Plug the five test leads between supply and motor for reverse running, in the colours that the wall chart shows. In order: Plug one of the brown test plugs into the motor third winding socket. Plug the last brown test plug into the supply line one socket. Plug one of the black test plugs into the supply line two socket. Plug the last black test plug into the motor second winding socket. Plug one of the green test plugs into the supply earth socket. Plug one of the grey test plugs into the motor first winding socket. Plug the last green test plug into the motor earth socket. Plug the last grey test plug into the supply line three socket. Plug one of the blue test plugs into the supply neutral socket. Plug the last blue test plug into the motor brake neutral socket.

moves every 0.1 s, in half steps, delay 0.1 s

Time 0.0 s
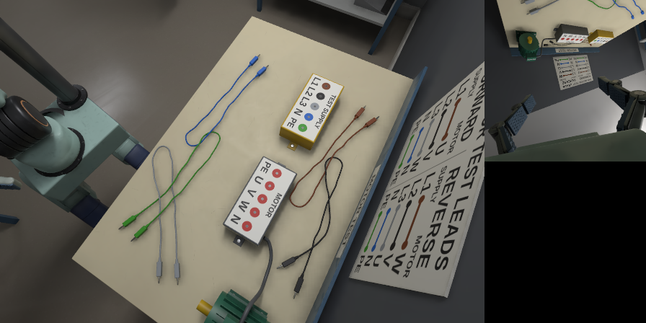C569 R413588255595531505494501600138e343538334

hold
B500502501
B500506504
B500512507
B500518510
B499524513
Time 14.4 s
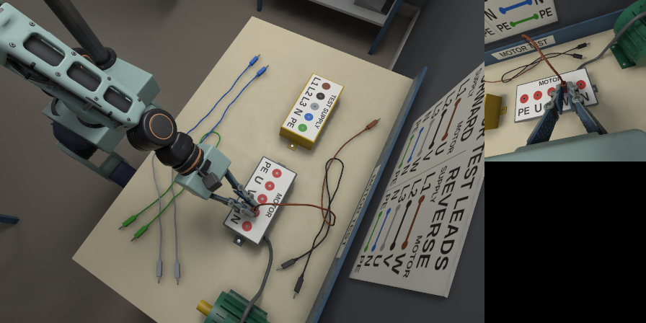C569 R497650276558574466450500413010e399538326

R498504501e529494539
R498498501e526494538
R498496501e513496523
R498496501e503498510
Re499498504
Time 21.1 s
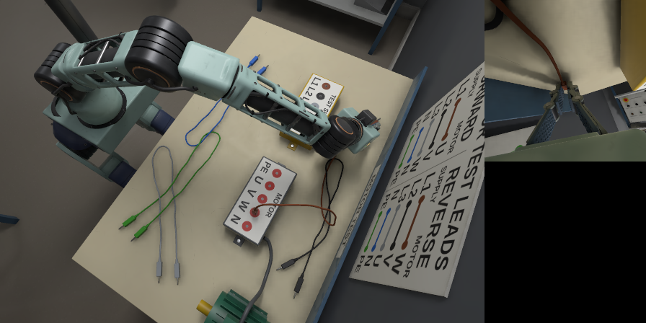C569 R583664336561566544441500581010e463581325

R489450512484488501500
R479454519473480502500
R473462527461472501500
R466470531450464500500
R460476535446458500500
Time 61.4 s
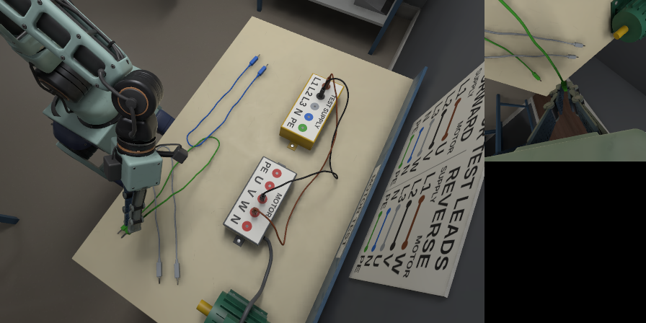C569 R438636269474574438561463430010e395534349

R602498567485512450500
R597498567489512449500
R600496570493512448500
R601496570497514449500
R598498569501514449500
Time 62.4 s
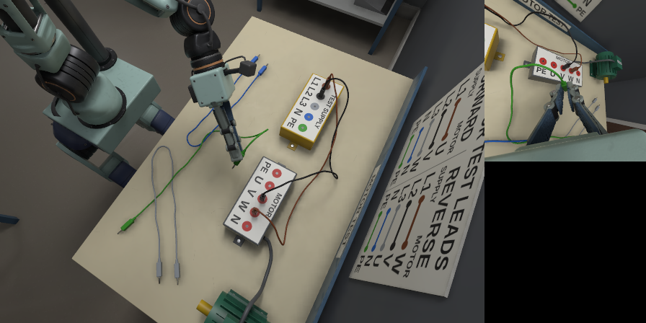C569 R493634307527570434486435426010e401534352

R599496571525510453500
R598496569528508456500
R598498569530510455500
R585502560533508459500
R571512549537506464500
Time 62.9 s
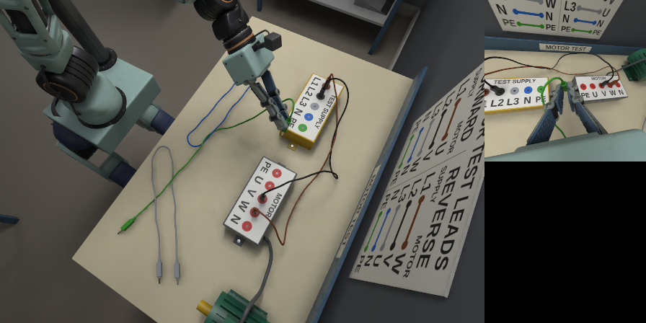C569 R519633326550569447456468416010e411536352

R550520533533504469500
R532530522526504475500
R512536511516502485500
R502534501510500491500
R499526498505500496500
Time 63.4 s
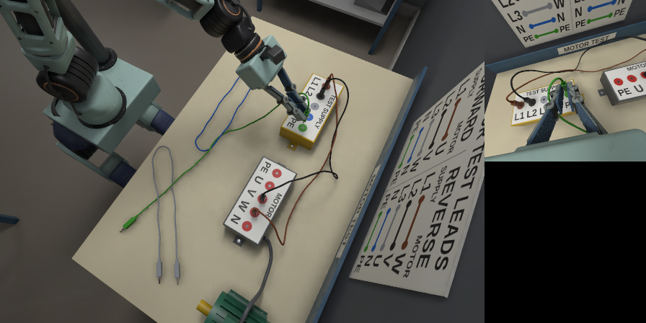C569 R529641333563567462450498414010e417538351

R499516498
R499508498
hold
hold
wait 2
R502502499
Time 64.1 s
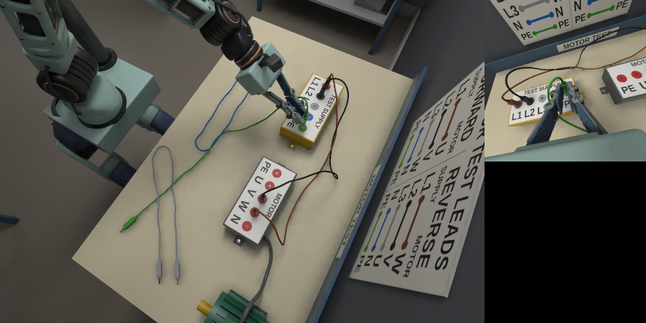C569 R529643333564567463449500414010e419538351

R502506499
R501510498
R501512498
R502512499
R500514500
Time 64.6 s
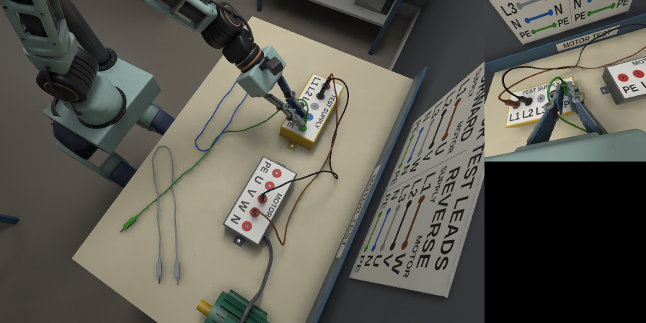C569 R530646333564567463449500414010e420539351

R498520501
R500526500
R500530500
R500532500
R500534500
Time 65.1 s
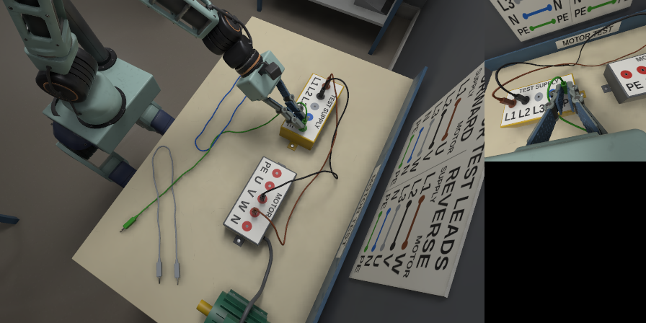C569 R530650333565566462449500414010e424540351

R500530500
R500522500
R500512500
R500502500
R500496500
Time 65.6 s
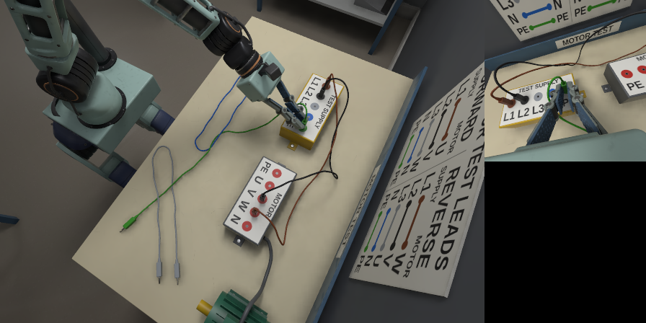C569 R530650333564567462449500414010e424540351

R500494500
hold
R498494501
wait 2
R498496501
R498500501499500498513
hold
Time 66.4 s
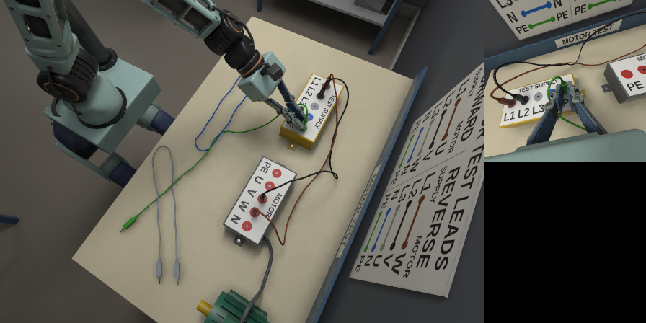C569 R530650333564567463449500414010e424540351

hold
hold
R498500501
R493490504
R484478509
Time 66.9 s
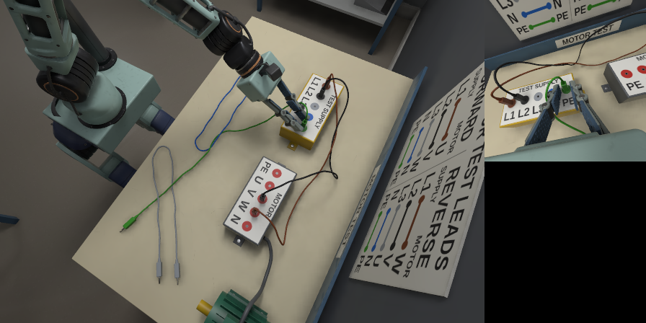C569 R530650333564567463449500414024e423540351

R474464516
R466452519499500502500
R460440514495496506500
R457438504488492510503
R452450481478486517500
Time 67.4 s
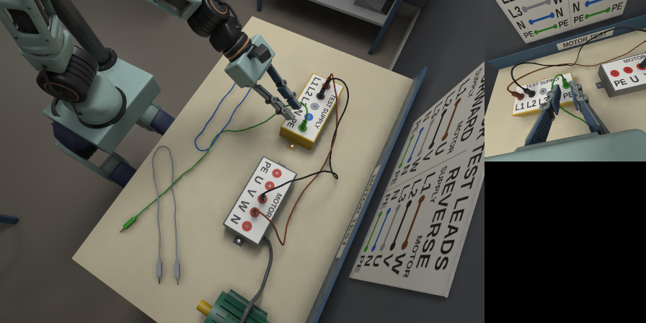C569 R522639336564567462451498413024e410536353

R447470457468480524506
R436492432460474533500
R423508417456470540504
R418516410454466543500
R418518408455466545504
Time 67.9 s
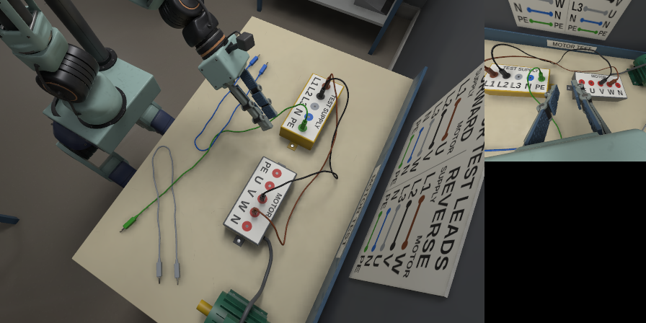C569 R506632323555569454475461411035e395533354

R418518408458466548500
R417520406459466552503
R418520408463466551500
R417520406464464553503
R417518406466464554500
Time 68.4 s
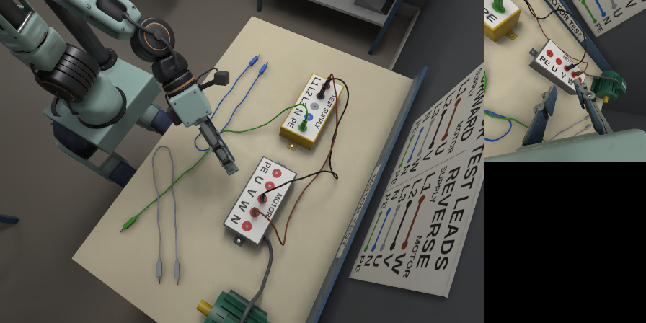C569 R483637298541571443527431433042e387533354

R418518408469464557500
R418518410474464558500
R415520406476464559500
R416520408478464559500
R419518412480466558500
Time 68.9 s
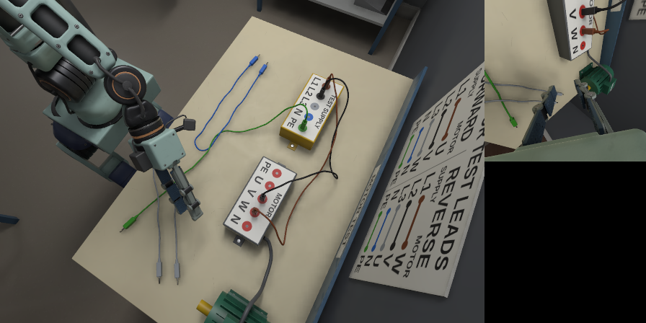C569 R458643270523573435582450474045e389533352

R425522418484466557500
R437528431489470553500
R454532451492476544500
R472534469493482533500
R487528485496488520500
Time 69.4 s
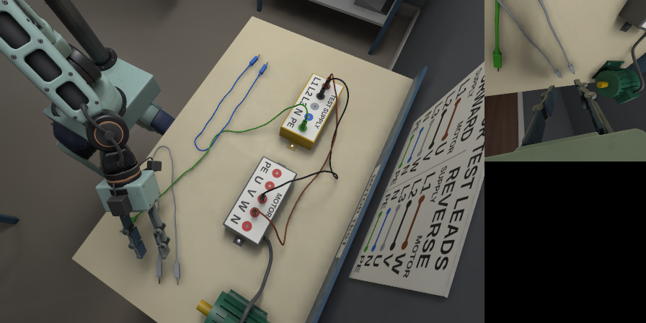C569 R442650252509573432599490502045e397534345

R497522497
R501510502499500502500
hold
R502500499
hold
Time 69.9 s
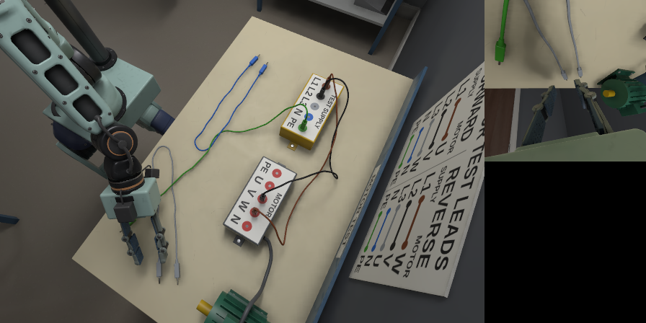C569 R440654251505572431600500507045e402535342

R500502500500500500488
R501506498500498500500
R500512494500496500484
R500520487500496500500
R502528485500496500500
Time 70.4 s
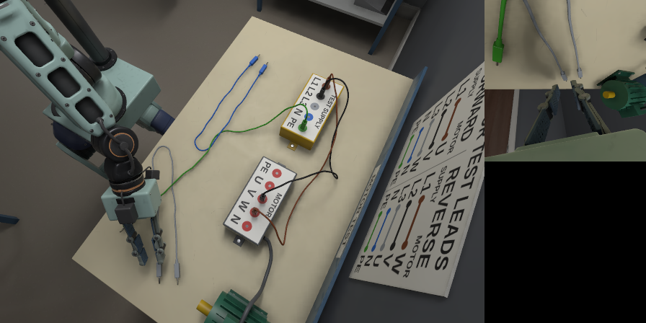C569 R440656250506572431600500509028e403535340

R504530484500494500500
R504528486
R503524489
R502520491
R500514494
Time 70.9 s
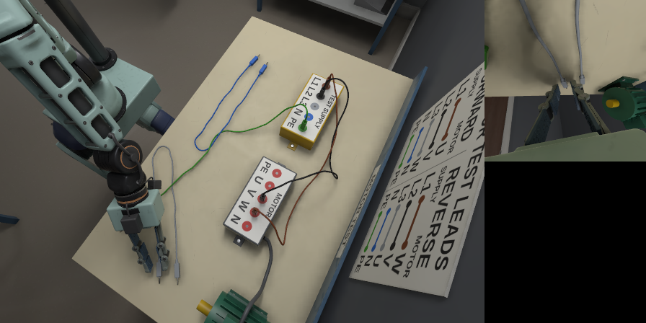C569 R441664246508572431599500512028e411539332

R501508496
R501504498
R499504498
hold
R499504498500498500472
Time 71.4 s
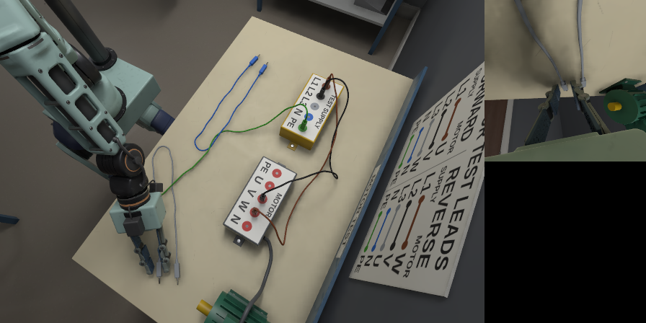C569 R441665245508572431599500512028e412539331

hold
hold
hold
hold
hold
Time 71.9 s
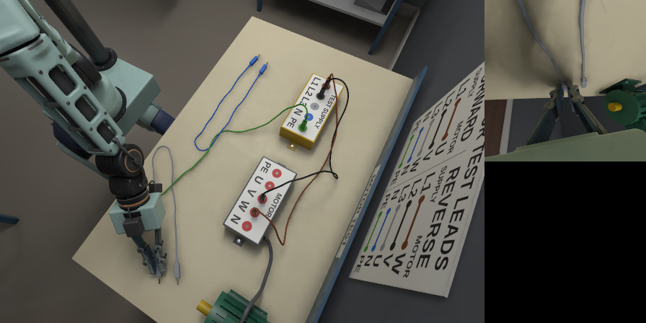C569 R441665245509572431599500513011e412539331

hold
hold
R502492499
R502482501
R501464502501504498500
R503450503503506495500
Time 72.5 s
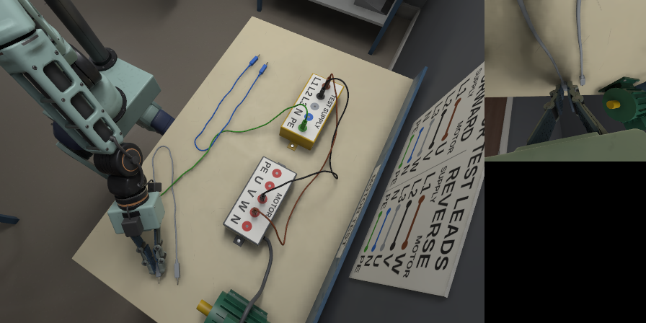C569 R441661245509572431599499512010e409538334

R508440506503512491500
R514434511506520486500
R521432515511528480500
R525438520513534473500
R533440526515540468500
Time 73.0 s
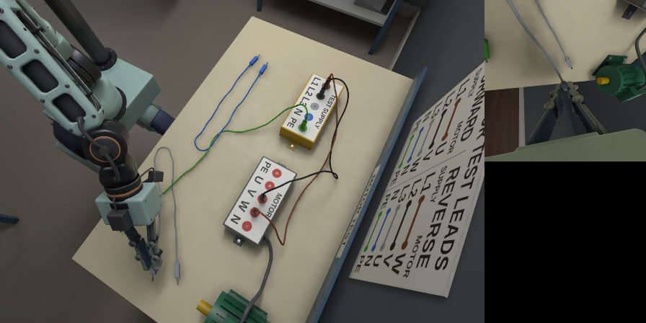C569 R445645247507575434599486494010e399534343

R541446533516546462500
R554456542516552457500
R565470549518554455500
R574486553517552453500
R575498555517550453500
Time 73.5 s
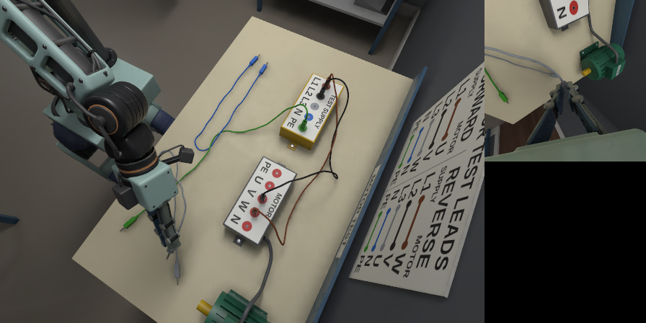C569 R459633258508581442574456448010e394534348

R580500557518550451500
R580500557518548451500
R580500557520546448500
R581500559523544445500
R580500557524542447500
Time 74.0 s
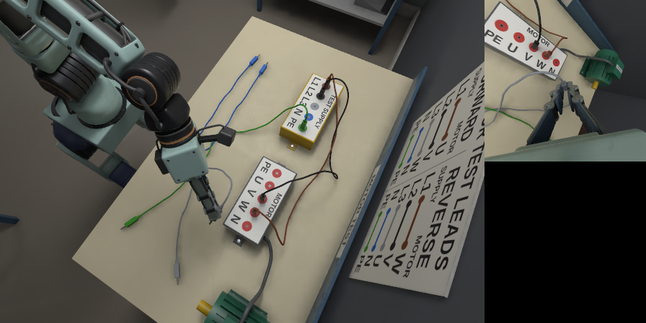C569 R481633274523584450518446418010e397534348

R582500559526540446500
R579500555527536446500
R569504550531534445500
R559512543532530446500
R537518526523520460500
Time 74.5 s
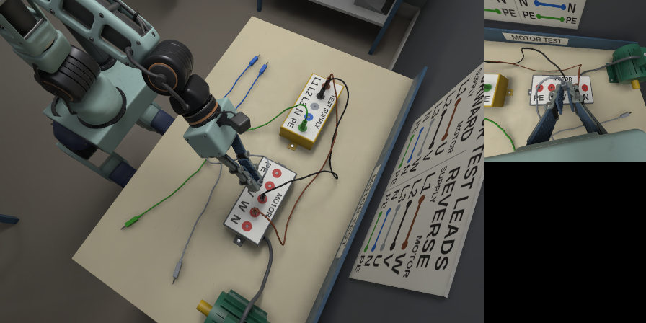C569 R503634290550577460461479410010e400534349

R521522515517514472500
R516522510514512477500
R510520505510508484500e520502511
R503516503506504492500e520502519
R498522507505504496500e527504527
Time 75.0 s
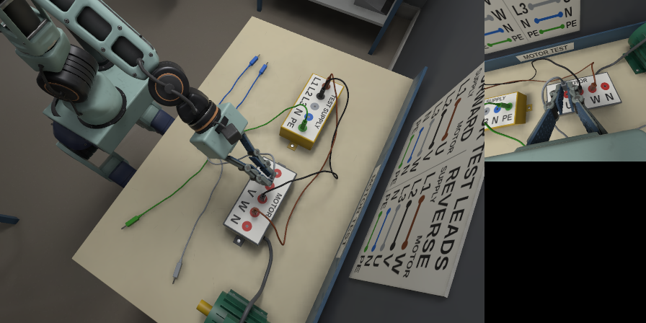C569 R506639292560571464451496413010e403534349

R495528506506504498500e537508539
R499514498503504497500e539510553
R503502495499502496500e534510550
R503504497e526508536
Re518506520
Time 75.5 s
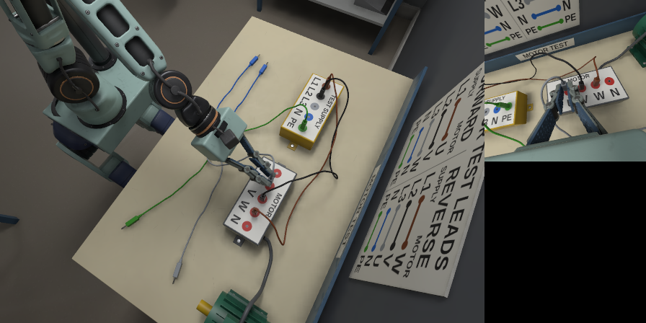C569 R506643293561570464449500414010e411536360

R499502498e506502507
Re500500500
R500500500499500498500e500500500
R500500500
hold
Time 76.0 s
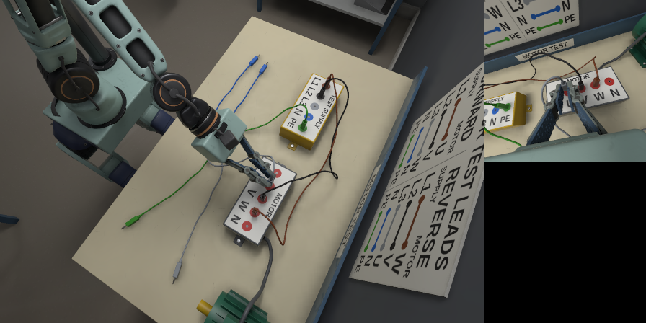C569 R506644293562570464449500414010e414537362

hold
R500502500
R500504500
R500506500
R500508500
R500510500
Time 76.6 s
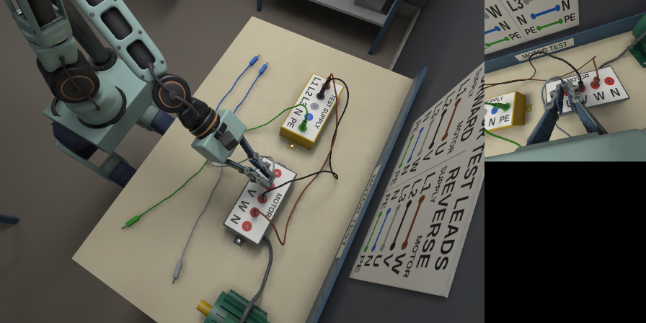C569 R506645293562570464449500414010e415538363

R500512500
R500510500
R500508500
R500506500
hold
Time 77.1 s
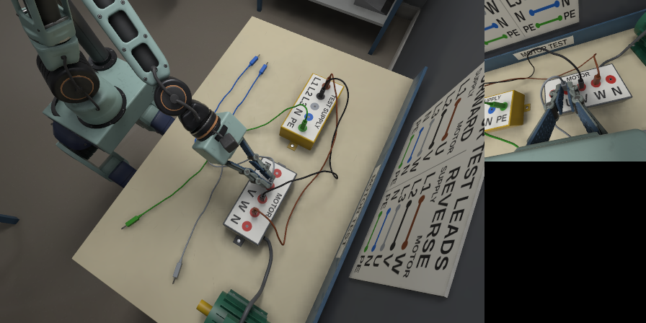C569 R506647293562570464449500414010e419539366

hold
R500508500
R500514500e519510513
R500522500e530516518
R500526500e535518521
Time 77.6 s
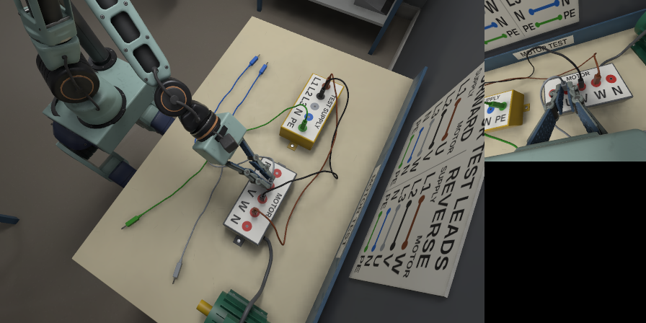C569 R506648293562569464449500414010e421540367

R500530500e537520520
R502534499e536522516
R500530500e525516507
R500528500e515510500
R500518500e501500489
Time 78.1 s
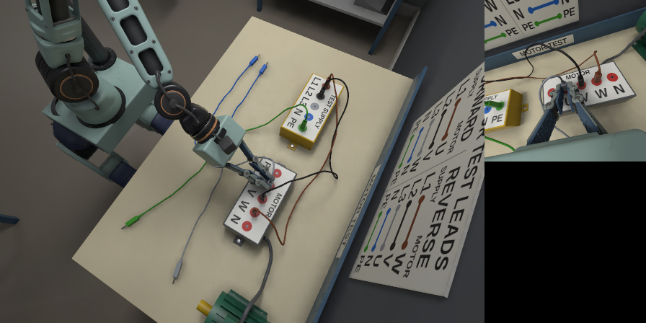C569 R506650293564568463449500414010e426543372

R500508500e488490481
R500500500e483488480
R500496500e483490484
R500494500e486492488
Re492494494
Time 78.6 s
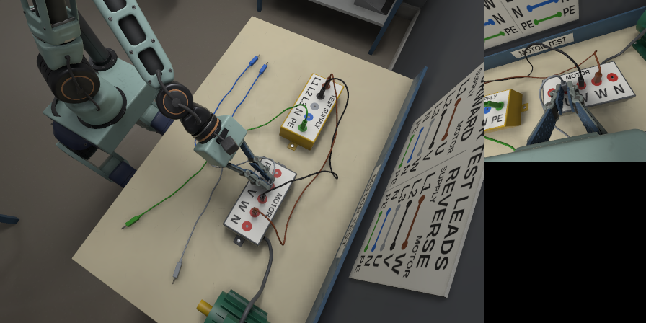C569 R506650293562570464449500414010e423542369

R498494501
hold
hold
R498498501
R498500501500500500513
hold
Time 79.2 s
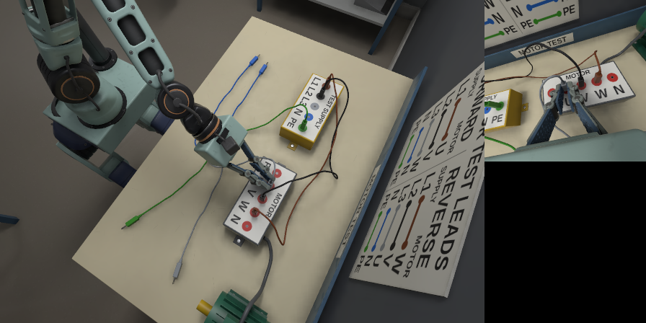C569 R506650293562570464449500414010e423541368

hold
hold
hold
Re513510521
Re524518537
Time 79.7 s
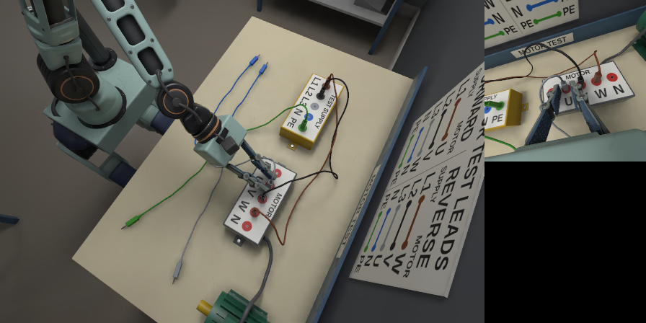C569 R506650293562570464449500414024e422541368

Re527522542
Re530526543
Re531530547
Re534536550
R499496502e520526540
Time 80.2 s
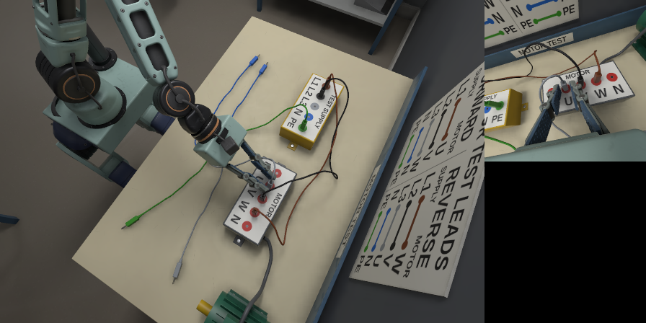C569 R506650293561570464449500414024e430547379

R491486505e494504521
R482472510
R474458516
R466450519499500502500e412462499
R463442515495502506500e429486534
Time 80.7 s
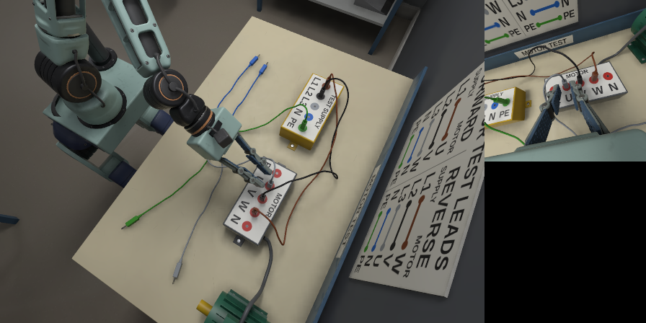C569 R503644295561570464449500414024e423546383

R461444510487502512503e465522577
R457454503478504523500e504558611
R447472491469506535506e535590621
R436494482461508543500e554614617
R428510476459510552504e562626602
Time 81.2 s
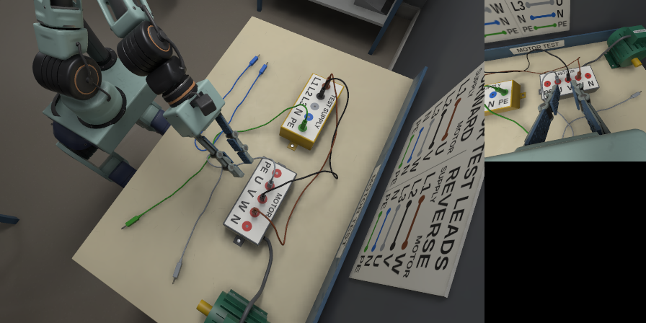C569 R491632297548573451449478417030e416554404

R423520473462508560500
R420524472467506564504
R419524472474504566500
R419524474480502567503
R419522472489498568500e546558499
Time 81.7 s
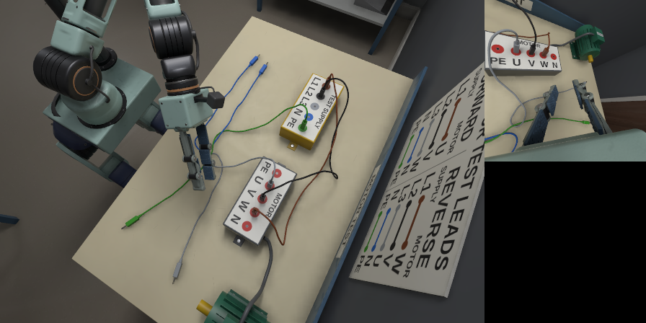C569 R470636290507567427471431434038e432585423

R421522474500494569504e546538486
R422522476508492569500e552546480
R424522477517490564500e553536474
R422522476527486561500e552518464
R422522476534484557500e553508453
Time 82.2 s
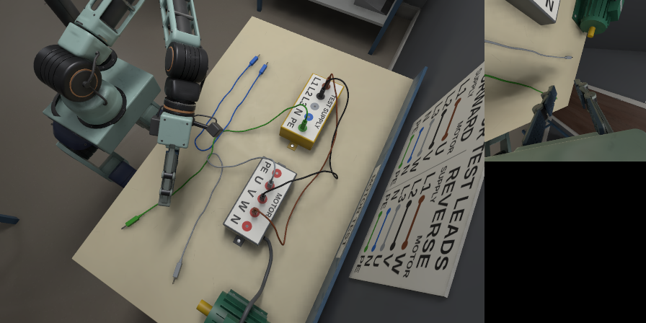C569 R448641283471561426523430433045e445598419

R422522478541484552500e552490443
R427526478547482544500e546466432
R436530482550482533500e541456423
R450532488545484524500e532456426
R468536491536486516500e525466436
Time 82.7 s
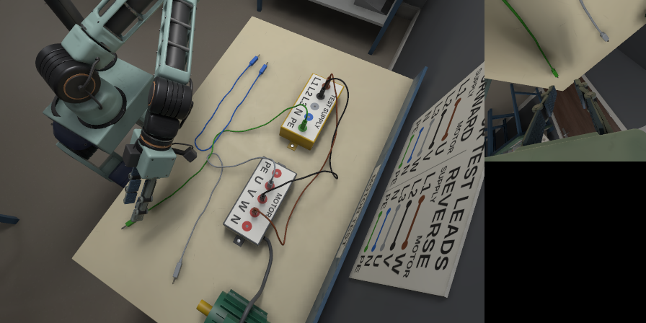C569 R426649277452571449559483421045e459590398

R481532493524492510500e520490456
R493524498512496507500e516510478
R498516501505498503500e510516493
hold
hold
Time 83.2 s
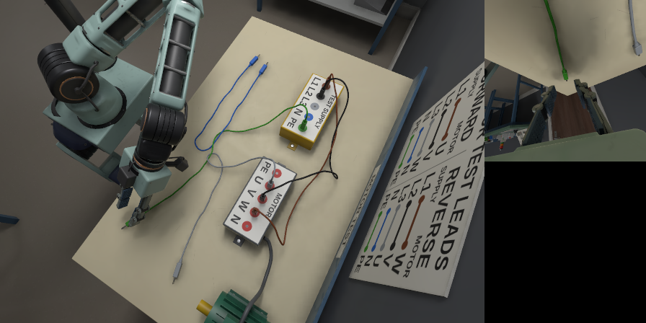C569 R423656276449575458564500423045e463590392

hold
hold
R501508498500502500482
R502516493500504500500
R503524489500506500500
